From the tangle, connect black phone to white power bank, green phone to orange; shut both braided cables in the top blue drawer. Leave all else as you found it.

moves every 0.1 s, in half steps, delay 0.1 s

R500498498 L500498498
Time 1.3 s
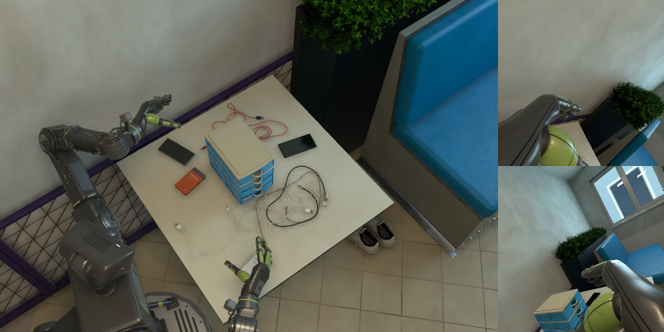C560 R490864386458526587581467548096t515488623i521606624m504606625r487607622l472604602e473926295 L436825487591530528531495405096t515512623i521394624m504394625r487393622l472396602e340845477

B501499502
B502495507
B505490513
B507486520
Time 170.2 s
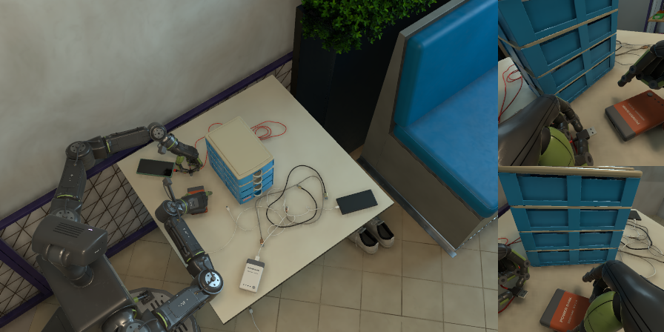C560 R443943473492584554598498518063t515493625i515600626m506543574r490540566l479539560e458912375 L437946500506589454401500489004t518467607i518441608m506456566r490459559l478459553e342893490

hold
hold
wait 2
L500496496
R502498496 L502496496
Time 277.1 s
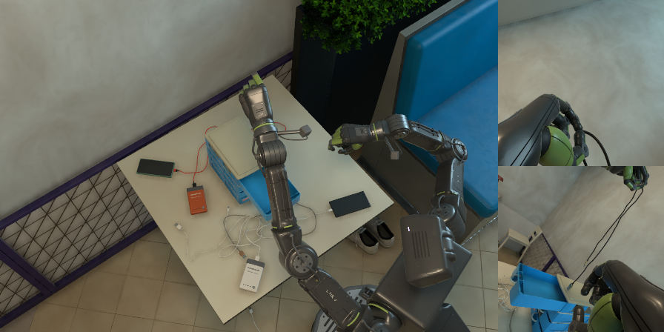C560 R567871476443582496418443494008t518531606i518564607m506543574r490540566l479539559e674891484 L505780477490541591524590463000t518455606i518441608m507455563r490457556l478458551e528830366

L504498476
L504502476
L504504474
L506506474
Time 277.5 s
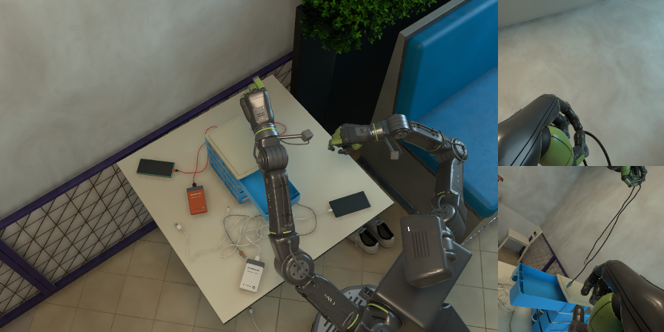C560 R567871476443582496418443494008t518531606i518564607m506543574r490540566l479539559e674891484 L506780473489541591524590463000t518455606i518441608m507455563r490457556l478458551e524830361

L506508476
L506514478500502500500e484500470
L504522482
L504528486
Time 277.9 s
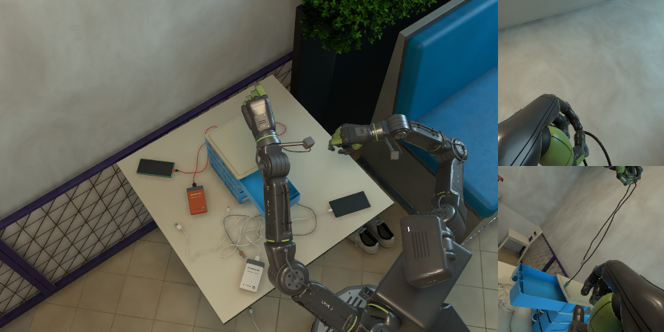C560 R567871476443582496418443494008t518531606i518564607m506543574r490540566l479539559e674891484 L507783469490541591524590463000t518455606i518441608m507455563r490457556l478458551e520830354

L502536490
L502542494
L500548496
L498550496498500500500
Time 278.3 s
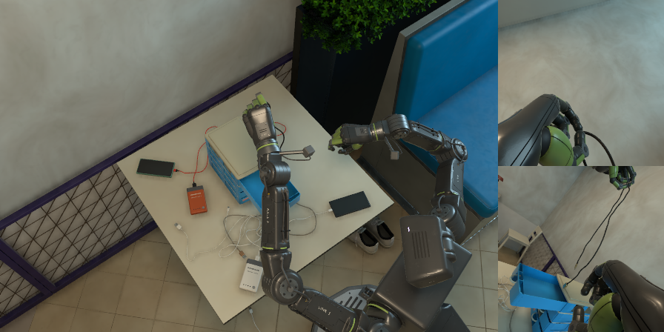C560 R567871476443582496418443494008t518531606i518564607m506543574r490540566l479539559e674891484 L507790467490541591524590463000t518455606i518441608m507455563r490457556l478458551e516833350

L496550496
L494552498498498498500e482528492
L494556500496498496500
L492556498494498496500
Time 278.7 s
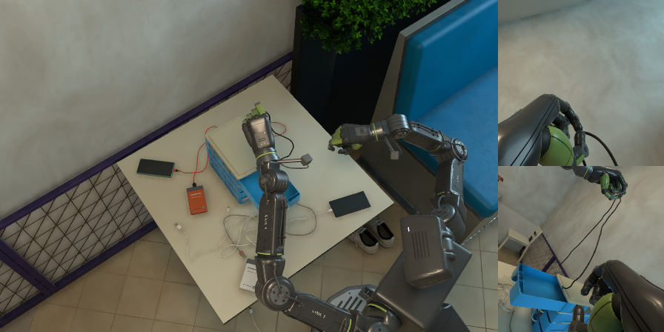C560 R567871476443582496418443494008t518531606i518564607m506543574r490540566l479539559e674891484 L506802467490542590524589462000t518455606i518441608m507455563r490457556l478458551e511840347

L490554498494498496500
L490554498494498496500
L492556496494498496500
L496554494496498494500
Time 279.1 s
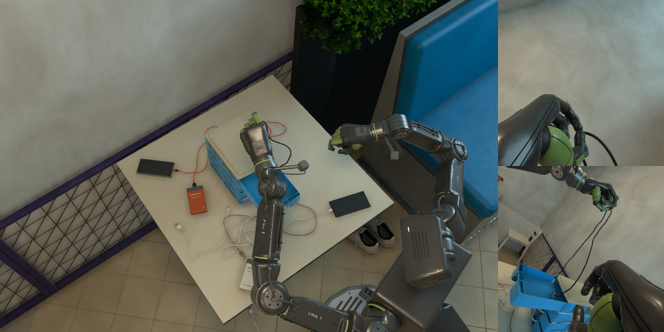C560 R567871476443582496418443494008t518531606i518564607m506543574r490540566l479539559e674891484 L504814468489546588528587458000t518455606i518441608m507455563r490457556l478458551e508847346

L506550486494498494500
L516546476492498494500e488520474
L528542462492498494500e488514466
L538542452492496494500e488514462
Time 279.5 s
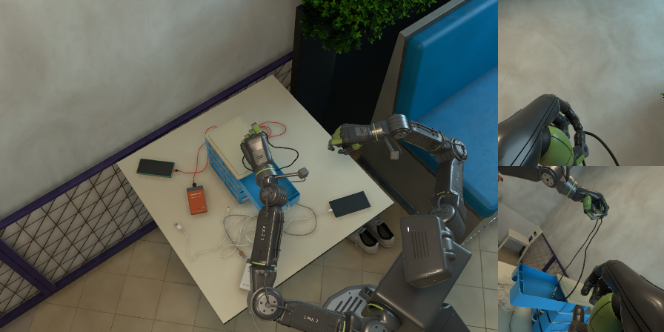C560 R567871476443582496418443494008t518531606i518564607m506543574r490540566l479539559e674891484 L505826465490550586532583455000t518455606i518441608m507455563r490457556l478458551e505853343

L546542448490496492500e492506464
L548544450486496492500
L544554456484496492500
L540564460482496492500
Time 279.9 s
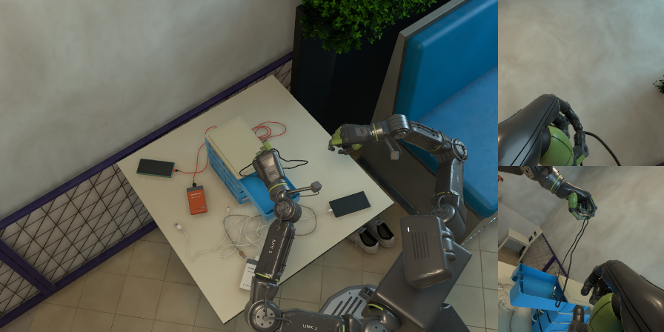C560 R567871476443582496418443494008t518531606i518564607m506543574r490540566l479539559e674891484 L514836455490557582538578450000t518455606i518441608m507455563r490457556l478458551e503855335

L536574466478496492500
L532580474476496492500
L520582488476496490500t501490493e498506502
L508582502478496490500e500506514
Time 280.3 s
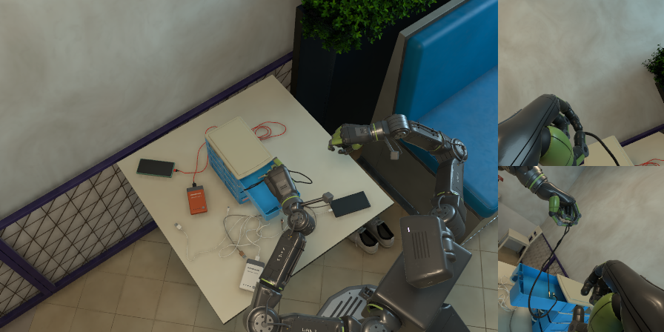C560 R567871476443582496418443494008t518531606i518564607m506543574r490540566l479539559e674891484 L522852448491569572544568441000t518455606i518441608m507455563r490457556l478458551e502857332

L496578520478494492500e502508530
L482574536478494494500e504510542
L472568550480494494500e506514550
L468558552484494494500e508514552
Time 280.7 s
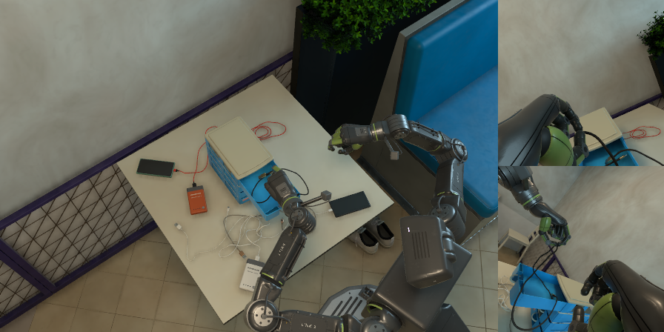C560 R567871476443582496418443494008t518531606i518564607m506543574r490540566l479539559e673891484 L521870451493580559550554433000t518455606i518441608m507455563r490457556l478458551e502859338

L478534532e506508532
R500496496 L492510508498500500500
L500496496500500500500
hold
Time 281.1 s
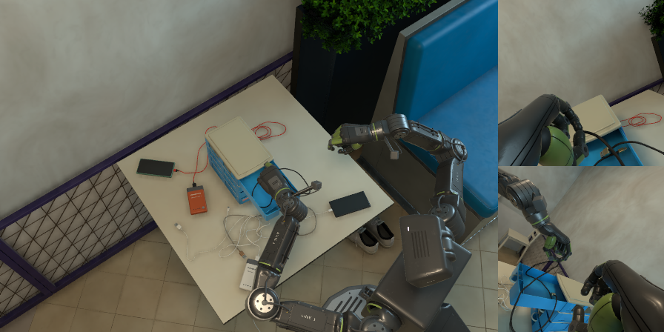C560 R567871476443582496418443494008t518531606i518564607m506543574r490540566l479539559e673891484 L516879459494585553553547430000t518455606i518441608m507455563r490457556l478458551e503861345

hold
hold
hold
L498498498
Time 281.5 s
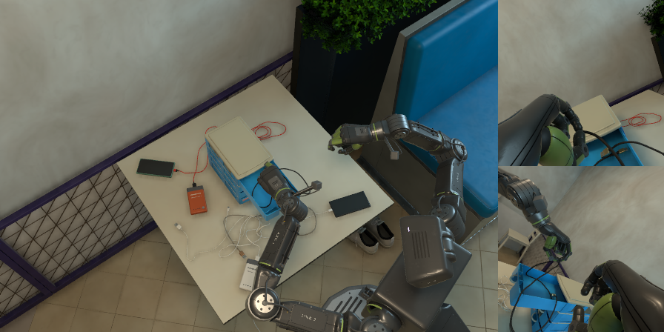C560 R567871476443582496418443494008t518531606i518564607m506543574r490540566l479539559e673891484 L516879459494585553553547430000t518455606i518441608m507455563r490457556l478458551e503861345

hold
L500498498
hold
hold
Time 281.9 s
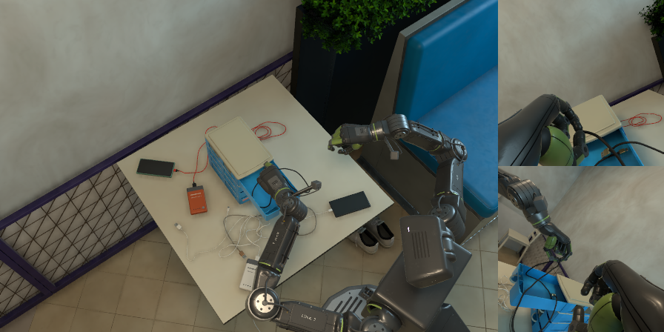C560 R567871476443582496418443494008t518531606i518564607m506543574r490540566l479539559e673891484 L516879459494585553553547430000t518455606i518441608m507455563r490457556l478458551e503861345

hold
hold
L482518524494500500500
L464538552488498498500
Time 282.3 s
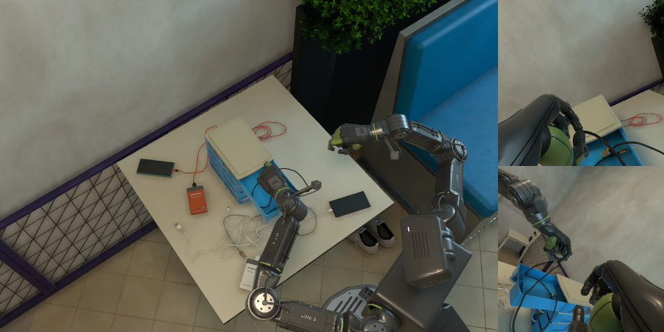C560 R567871476443582496418443494008t518531606i518564607m506543574r490540566l479539559e673891484 L516879459494585553553547430000t518455606i518441608m507455563r490457556l478458551e503861345

L460546560488498500500
L464540550494498506500
L474536534500498512500
L484534518508496520500
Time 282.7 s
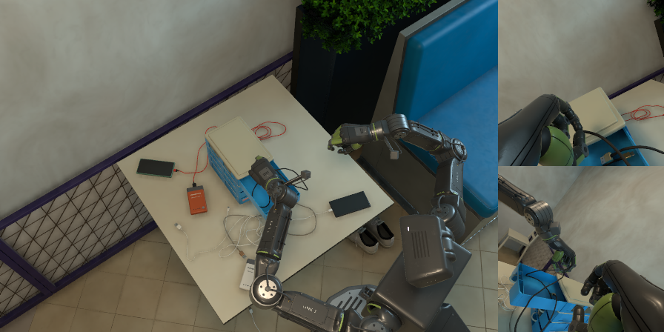C560 R567871476443582496418443494008t518531606i518564607m506543574r490540566l479539559e673891484 L509886469494588546554542427000t518455606i518441608m507455563r490457556l478458551e506864355

L494534504514494526500e500532508
L502532496518494530500e496540498
L504532492520496530500e494550496
Re498498500 L506530492520496528500t502490494e498552498
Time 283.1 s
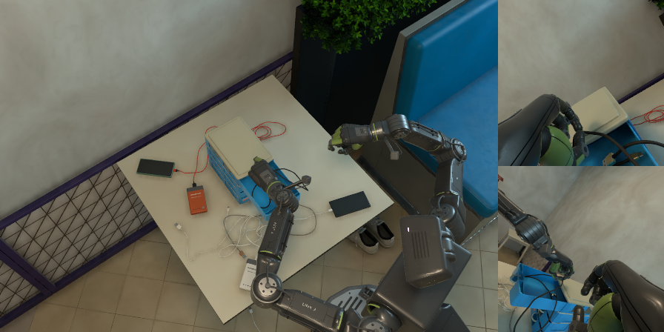C560 R567871476443582496418443494008t518531606i518564607m506543574r490540566l479539559e673891484 L506895473476582552548557433000t518455606i518441608m507455563r490457556l478458551e506871357

L506526492516496524500t500499503i500503503m500500502r500501502l500501501
L506516494512498520500t499519515i498485515m500501506r500501503l501502505
L504508494508498512500t498538517i497472516m500503509r500502508l501503506
L504504492506498506500t499539513i498472511m500501508r500501505l501501507
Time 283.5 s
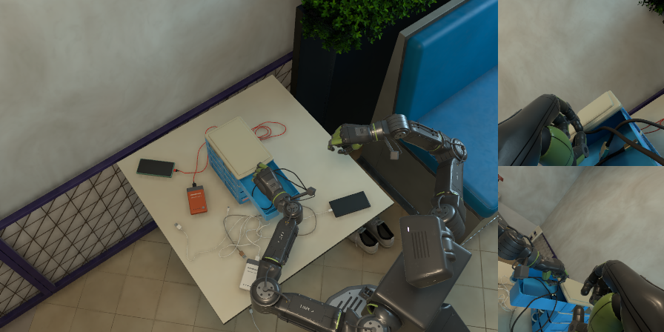C560 R567871476443582496418443494008t518531606i518564607m506543574r490540566l479539559e673891484 L506900473461569561538572442000t517458611i518440614m507456565r490458557l478460552e506880357

L504500492t499526505i499481504m500500506
L502498492t499511501r500500502
L502496494i500497500
L502496494t499501500r500500502l500500501
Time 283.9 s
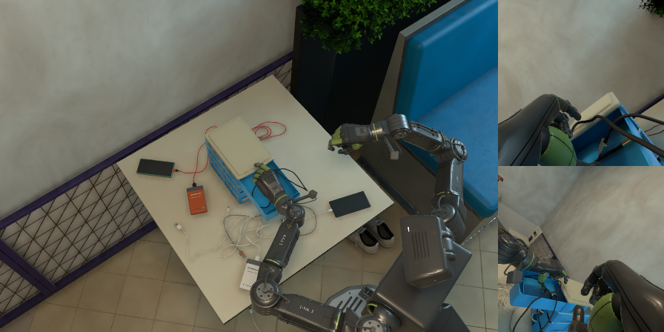C560 R567871476443582496418443494008t518531606i518564607m506543574r490540566l479539559e673891484 L507901472459567562536575444048t516496625i515410626m507457574r490459563l479461559e506882356

L502496492r500500502
L502496492
L504496492
hold
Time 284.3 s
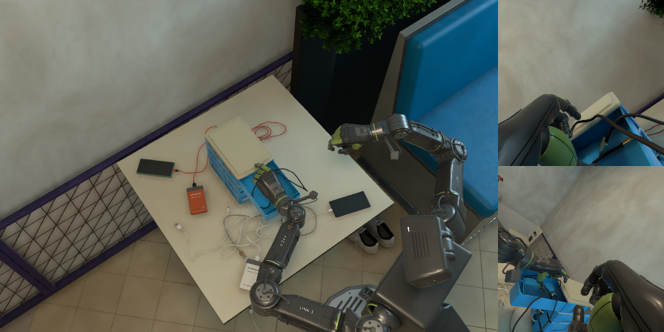C560 R567871476443582496418443494008t518531606i518564607m506543574r490540566l479539559e673891484 L507900471459567562536575444049t515497624i515409625m507457574r490459565l479461560e506882355

L502494494496500498500
L500490496490500494500
L500480496482500488500
Re498500500 L502472496478500484500e502444508
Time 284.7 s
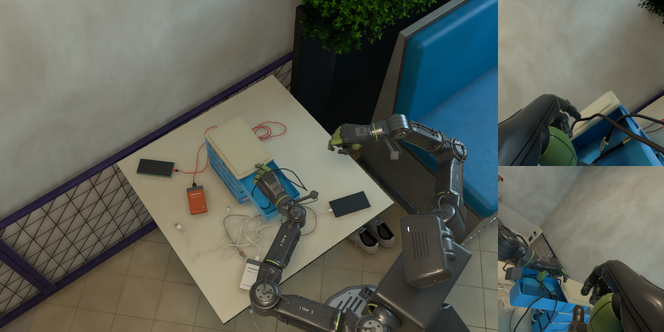C560 R567871476443582496418443494008t518531606i518564607m506543574r490540566l479539559e673891484 L507900470460570560538572442049t515497624i515409625m507457574r490459566l479461560e506880355

L506458490482500488500e502444504
L510448484490500494500e500448494
L514440478496500496500e498454486
L514436474498500498500e498460484
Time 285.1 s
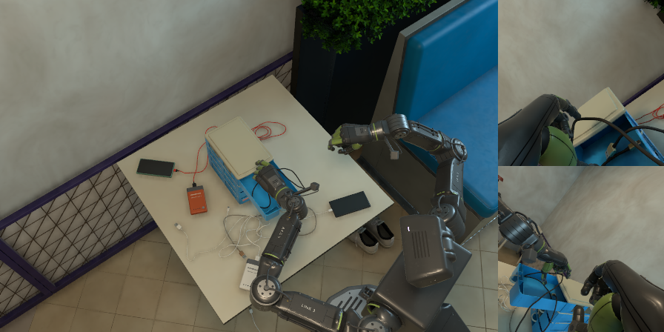C560 R567871476443582496418443494008t518531606i518564607m506543574r490540566l479539559e673891484 L509892468467579551543561433049t515497624i515409625m507457574r490459566l479461560e506869355

L514434474
L514436472
L512442466498504498500
L504448456494508498500
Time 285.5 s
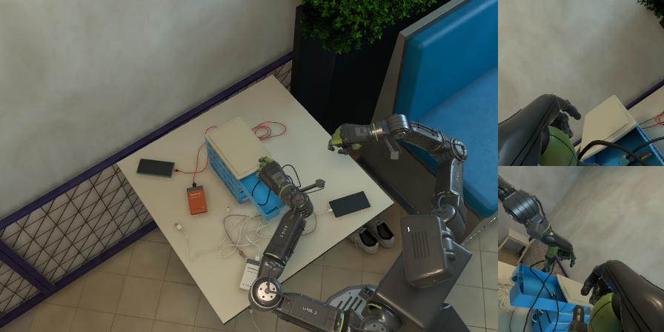C560 R567871476443582496418443494008t518531606i518564607m506543574r490540566l479539559e673891484 L512879463467580550544560433049t515497624i515409625m507457574r490459566l479461560e505861352

L494464436488516496500
L486478418482522492500e486476410
L480488408478526490500e488482398
L478490406478528490500e494488402
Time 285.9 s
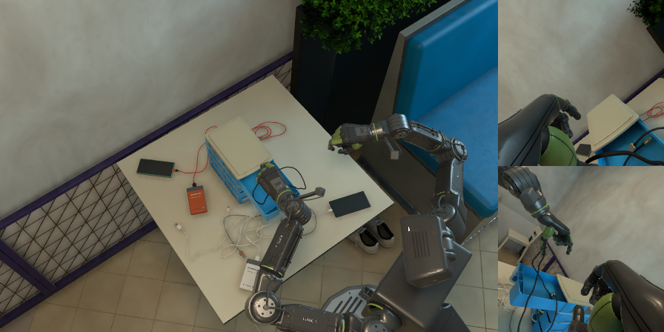C560 R567871476443582496418443494008t518531606i518564607m506543574r490540566l479539559e673891484 L512872453473584547539554425049t515497624i515409625m507457574r490459566l479461560e503856338

L478490406478530490500
L478492406476530492500
L478492406476530490500
L480492412478528490500
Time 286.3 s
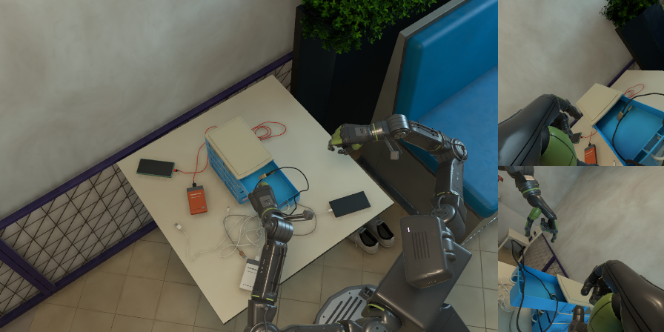C560 R567871476443582496418443494008t518531606i518564607m506543574r490540566l479539559e673891484 L508871430489593535523536410049t515497625i515409625m507457574r490459566l479461560e502855319

L488494444486518494500
hold
L502500498
L502500500
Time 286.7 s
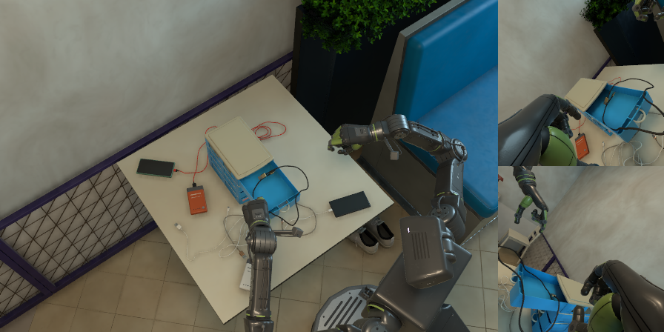C560 R567871475443582496418443494008t518531606i518564607m506543574r490540566l479539559e673891484 L505870418497596526511527404049t515497625i515409625m507457574r490459566l479461560e503857311

L502500498500500500500
hold
hold
hold
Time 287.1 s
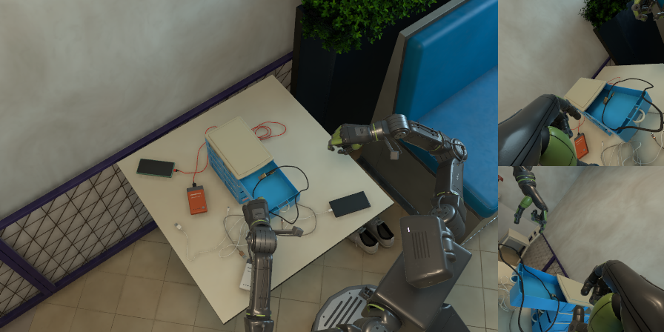C560 R567871476443582496418443494008t518531606i518564607m506543574r490540566l479539559e673891484 L505870418497597526511526404049t515497625i515409625m507457574r490459566l479461560e503857311

hold
hold
hold
Lt500501500i500499501m500500502
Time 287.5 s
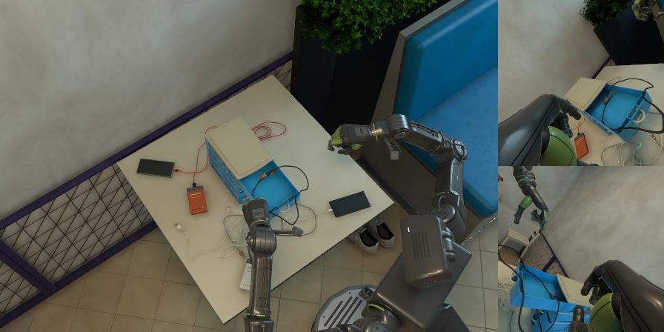C560 R567871476443582496418443494008t518531606i518564607m506543574r490540566l479539559e673891484 L505870418497597526511526404049t515497625i515409625m507457574r490459566l479461560e503857311

Lt500505500i503494501m499497518
Lt500511500i506489500m498481539
Lt500513499i506488499m499448547
Lt500510498i506491498m501445533
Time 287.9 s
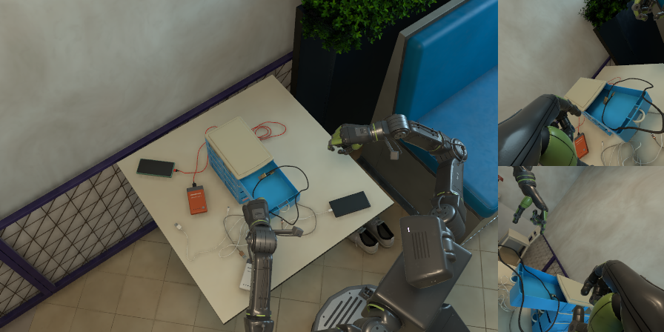C560 R567871476443582496418443494008t518531606i518564607m506543574r490540566l479539559e673891484 L505870418497597526511526404065t515505625i519401626m505449604r490459566l479461560e503857311

Lm502459513
Lm501479500
hold
hold
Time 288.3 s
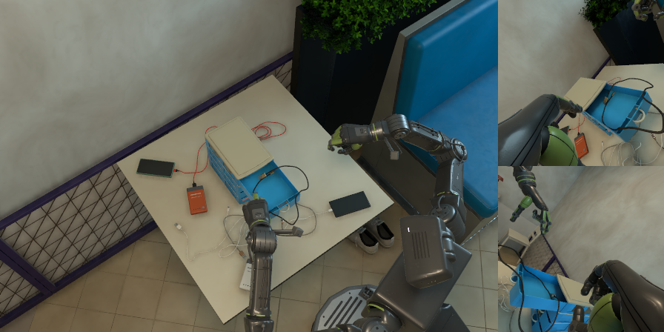C560 R567871476443582496418443494008t518531606i518564607m506543574r490540566l479539559e673891484 L505870418497597526511526404096t515512623i524398625m506398626r490459566l479461560e503857311

hold
hold
L508498498500502500500t500490502i500503500m500506500
L514500498502504500500t500483502i500509500m500512500
L518502498504506500500t500484501m500512500
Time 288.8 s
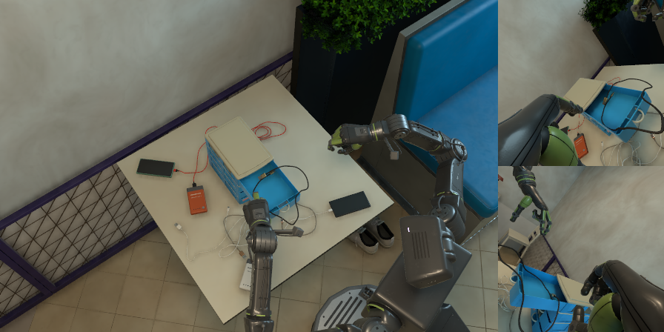C560 R567871476443582496418443494008t518531606i518564607m506543574r490540566l479539559e673891484 L506870418497597526511526404096t515510623i524400626m506395625r490459566l479461560e503857311

L518504498504506500500t500488500m500512500
L520502498502506500500t500490500i500507499m500512500
L518502498502506502500t500486500i500510500m500512500
L520502498502506502500t500486500i500510500m500512500
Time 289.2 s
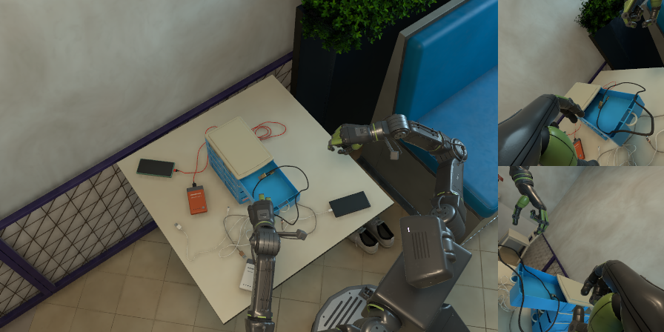C560 R567871476443582496418443494008t518531606i518564607m506543574r490540566l479539559e673891484 L510871418498596528506528404064t515490625i523411626m506413625r490459566l479461560e503858310

L520502498504506500500i500511500m500512500
L518502498504506500500t500493500i500511500m500512500
L518502498502506500500t500498500i500512500m500505500
L518502498502504500500t500498500i500506500m500505500
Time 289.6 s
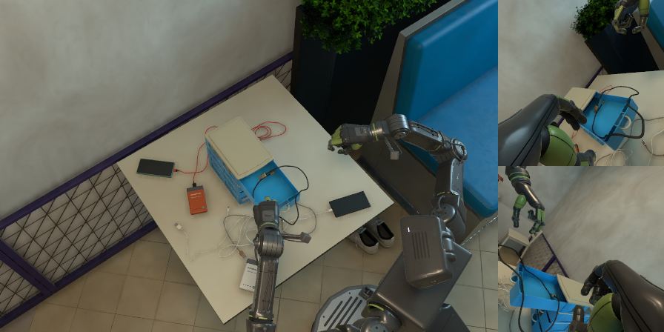C560 R567871476443582496418443494008t518531606i518564607m506543574r490540566l479539559e673891484 L514872418499595530502530405037t515478625i524425626m506427625r490459566l479461560e503859310

L520502498502506500500m500502500
L518502498502506500500t501494499i500502499m500505499r500500499l500500499
L518502498502506500500t500498499i500503499m500501499r500501500
L518502498502506500500t500499500i500501500m501500500l500501500
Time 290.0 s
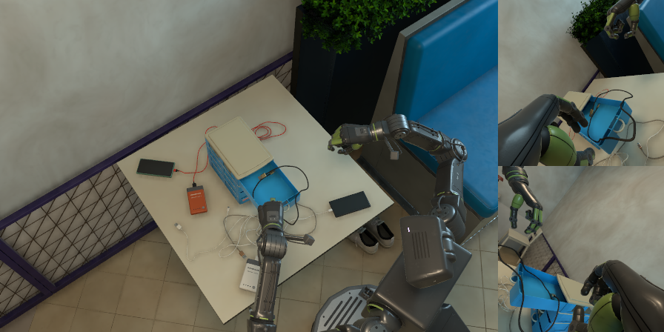C560 R567871476443582496418443494008t518531606i518564607m506543574r490540566l479539559e673891484 L517873418500595531498531405031t515476624i523430626m506431625r490459566l479461560e503860309

L520502498502506500500t500502500r500500501
L520502498502506500500m500499501l500500501
L518500498t500501500
L518500498502506498500
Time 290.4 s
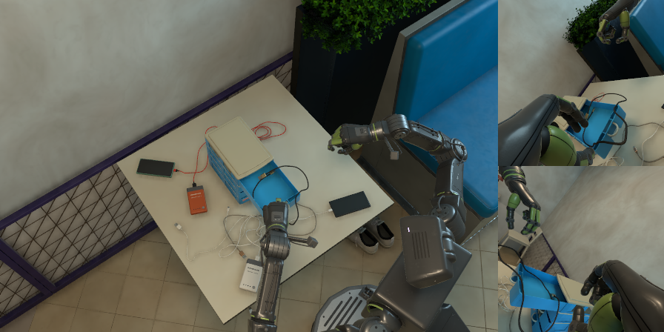C560 R567871476443582496418443494008t518531606i518564607m506543574r490540566l479539559e673891484 L521874418501595533494533406030t515475624i524431626m506430625r490460566l478461560e503860309

L520502498502506498500
L518502498502506500500
L518502500500506500500e500496500
L518502500500506500500
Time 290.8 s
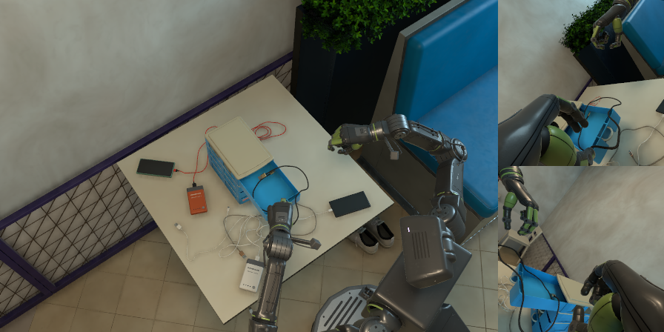C560 R567871476443582496418443494008t518531606i518564607m506543574r490540566l479539559e673891484 L525875418503594534490534406030t515476624i524431626m506430626r490460566l478461560e503861309

L518504498502506500500
L516518500
L510532504500502500500
L508544508500502500500
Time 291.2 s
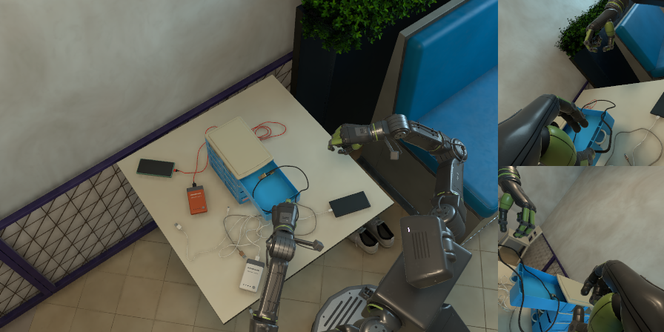C560 R567871476443582496418443494008t518531606i518564607m506543574r490540566l479539559e673891484 L529878419505594534487534407030t515476624i524431626m506430626r490460566l478461560e502861310

L504548510
L502546510
L504536510
L504520506
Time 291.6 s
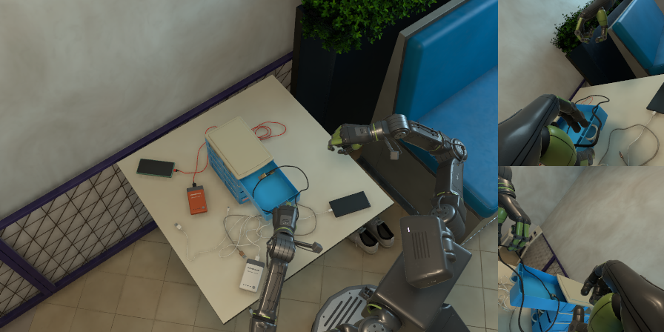C560 R567871476443582496418443494008t518531606i518564607m506543574r490540566l479539559e673891484 L529888421505594534486534407030t515476624i524431626m506430626r490460566l478461560e502865311

hold
hold
Lt500496501i500506500m500506500
hold
Lt500495500i500506500m500506500
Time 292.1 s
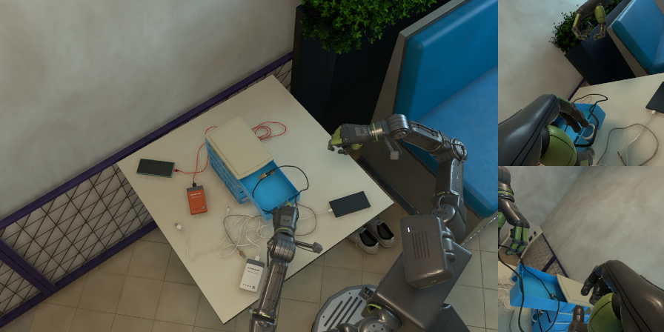C560 R567871476443582496418443494008t518531606i518564607m506543574r490540566l479539559e673891484 L530889422505594534486534407029t515475624i524432626m506431626r490460566l478461560e501867312

Lt500494500i500506500m500506500
Lt500494500i500506500m500506500
Lt500495500i500506500m500506500
Lt500494500i500506500m500506500
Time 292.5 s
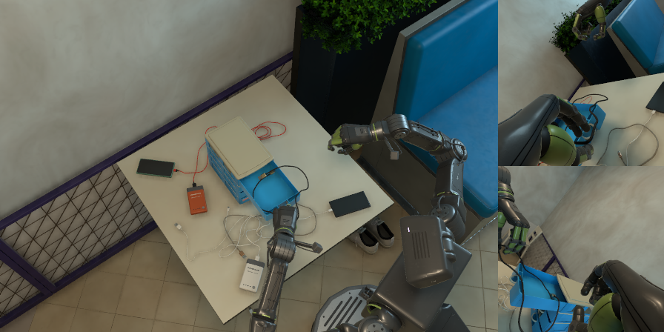C560 R567871476443582496418443494008t518531606i518564607m506543574r490540566l479539559e673891484 L530889422505594534486534407016t515470625i524439626m506438626r490460566l478461560e501866312

Lt500494500i500506500m500506500
Lt500494499i500507499m500506499
Lt500494499i500507499m500506499
Lt500494500i500506499m500506500
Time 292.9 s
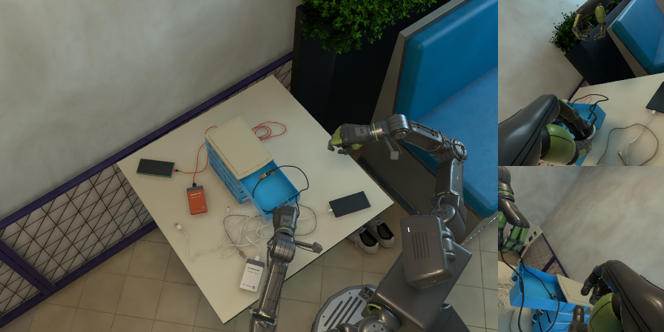C560 R567871476443582496418443494008t518531606i518564607m506543574r490540566l479539559e673891484 L530889422505594534486534407000t515462625i524447626m506447626r490460566l478461560e501866312

hold
Lt500494500m500504500
Lt500494499m500502499
Lt500493498i498504499m500504498r500500499l501500499
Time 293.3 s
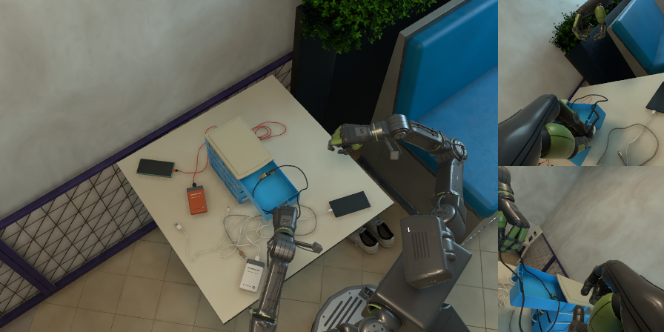C560 R567871476443582496418443494008t518531606i518564607m506543574r490540566l479539559e673891484 L530889422505594534486534407000t515459625i524451625m506451626r490460566l478461560e501866312

Lt500489496i498507498m499506497r500500497l501500497
Lt500488495i497507497m499506497r500500498l501500498
Lt500493497i499503499m500501498
Lt500503499i500493501m501492500r500500501l500500501
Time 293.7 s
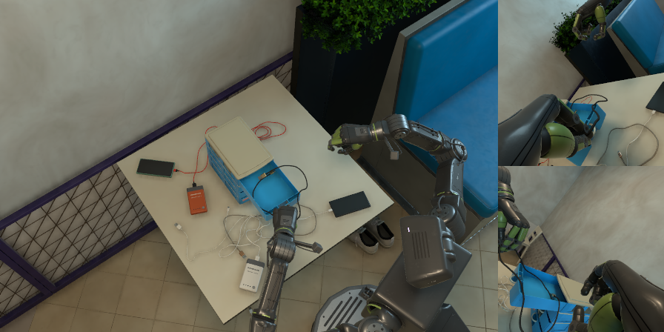C560 R567871476443582496418443494008t518531606i518564607m506543574r490540566l479539559e673891484 L530889422505594534486534407000t516457625i524452625m506453625r490460564l479461558e501866312

Lt500509500i500488501m500486501r500500502l500500502
Lt499510500i500487501m501486501
Li500490499m500492500
Li500495499m500497500
